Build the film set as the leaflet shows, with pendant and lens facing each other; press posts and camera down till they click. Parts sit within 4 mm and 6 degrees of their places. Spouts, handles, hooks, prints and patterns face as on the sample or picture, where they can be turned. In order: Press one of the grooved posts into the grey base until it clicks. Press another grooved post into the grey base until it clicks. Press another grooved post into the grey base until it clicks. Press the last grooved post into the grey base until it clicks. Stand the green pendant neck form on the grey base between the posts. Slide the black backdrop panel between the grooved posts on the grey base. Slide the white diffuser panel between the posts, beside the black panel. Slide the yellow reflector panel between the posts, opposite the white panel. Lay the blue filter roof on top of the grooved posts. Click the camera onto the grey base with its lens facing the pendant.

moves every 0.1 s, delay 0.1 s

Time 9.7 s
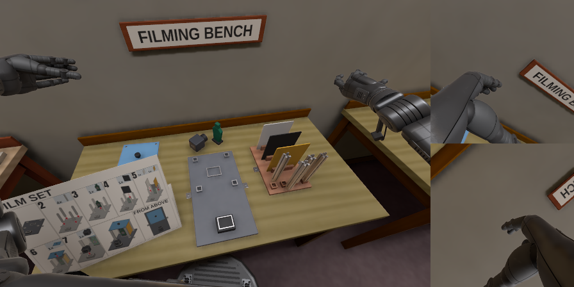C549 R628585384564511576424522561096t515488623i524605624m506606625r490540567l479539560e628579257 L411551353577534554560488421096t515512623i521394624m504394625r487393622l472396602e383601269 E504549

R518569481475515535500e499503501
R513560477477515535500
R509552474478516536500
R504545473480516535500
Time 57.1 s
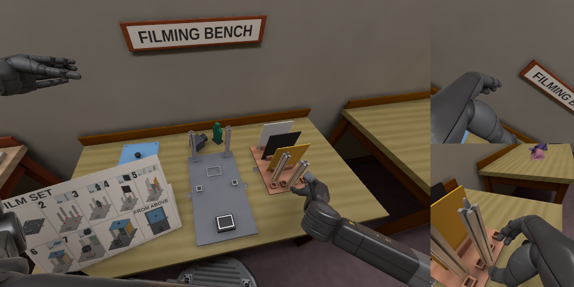C549 R579647324481577561596500530046t515516624i524577625m506577625r490540566l479539560e623599238 L411551353577534554560488421096t515512623i521394624m504394625r487393622l472396602e383601269 E504549

hold
R500500501
R500500500
hold
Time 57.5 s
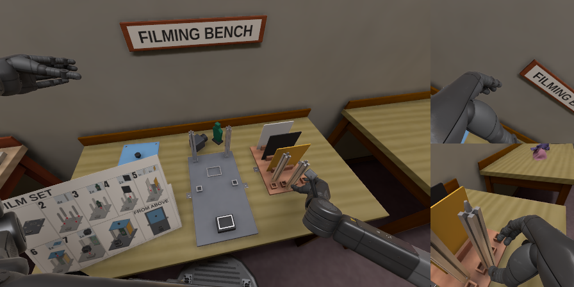C549 R580647325481577561595500530046t515516624i524577625m506577625r490540566l479539560e624599238 L411551353577534554560488421096t515512623i521394624m504394625r487393622l472396602e383601269 E504549

hold
hold
R500501501
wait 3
R499504504t500505500i500495500m500495500
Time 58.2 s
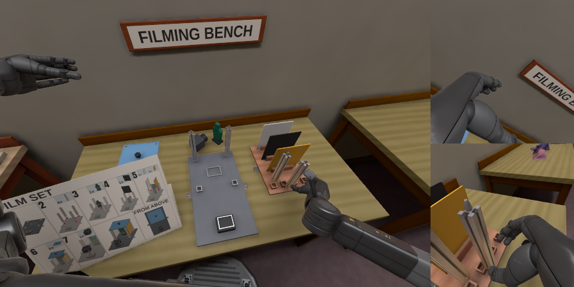C549 R580647325481577561595500530046t515516624i524577625m506577625r490540566l479539560e623599238 L411551353577534554560488421096t515512623i521394624m504394625r487393622l472396602e383601269 E504549

R498510508500501500500
R497515512i500495500m500495500
R497517514t500504500i500495500m500495500
R496515513t500504500i500495500m500495500
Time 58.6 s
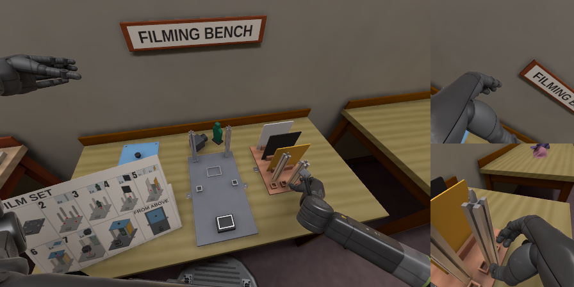C549 R579653330481577561596500529035t515521624i524571625m506572625r490540566l479539560e620604240 L411551353577534554560488421096t515512623i521394624m504394625r487393622l472396602e383601269 E504549

R497512510i500495500m500495500
Rt500504500i500495500m500495500
R500502502t500504500i500495500m500495500
Rt500504500i500495500m500495500
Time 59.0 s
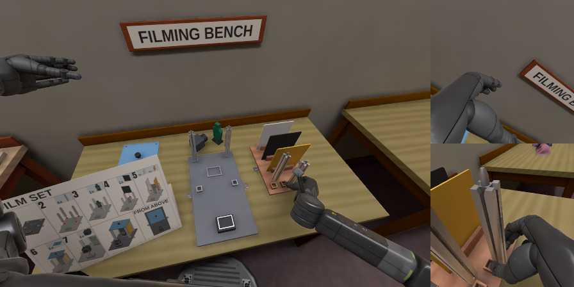C549 R578656332481577561596500529026t515525624i524566625m506566625r490540566l479539560e618606241 L411551353577534554560488421096t515512623i521394624m504394625r487393622l472396602e383601269 E504549

Rt500504500i500495500m500495500
Rt499504500i500495500m500495500
Rt499502500i500495500m500495500
Rt500503499i499499499m500499499
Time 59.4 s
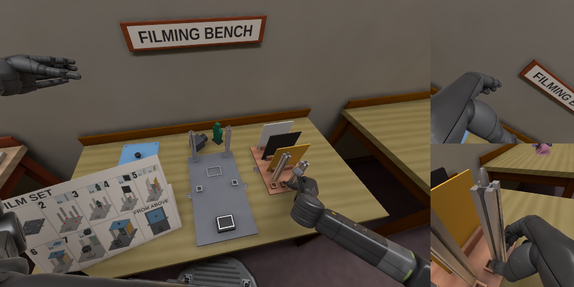C549 R578656332481577562596500529018t515528625i524561626m506561626r490540566l479539560e617606241 L411551353577534554560488421096t515512623i521394624m504394625r487393622l472396602e383601269 E504549

Rt501508498i499498499m500498499r500500499l500501498
Rt501513496i499496498m500497497r500500497l501500497
Rt501513497m500495498
Ri499493498m500494498r500500497l501501497
